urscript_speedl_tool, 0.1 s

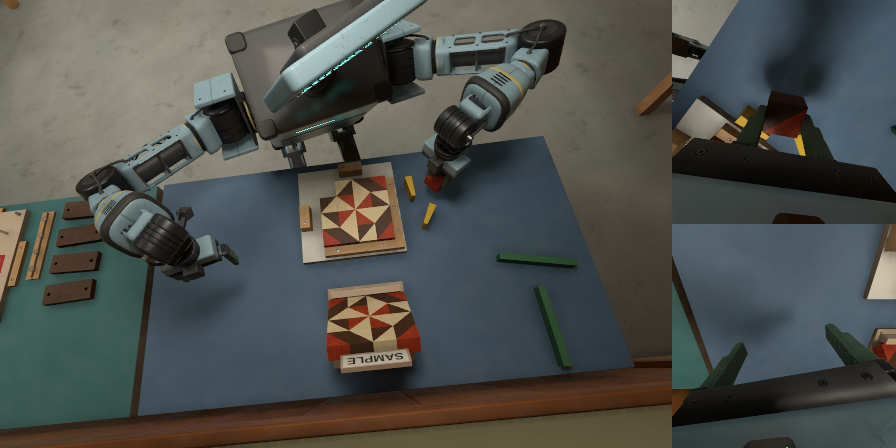R -366 766 221, -1 100 1, 95 0 32, 110. L 203 853 487, -1 100 -2, 63 -1 -78, 47. Base. Camera 937, -8 92 39, 100 9 0

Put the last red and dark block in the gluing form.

speedl(in_tool([0.000, 0.000, 0.000, 0.00, 0.00, 0.00]), a=5) # right
rq_move(0) # right
speedl(in_tool([-0.107, -0.062, -0.068, 0.05, 0.04, 0.98]), a=5) # left
rq_move(168) # left
set_base([0.000, 0.000, 0.00])
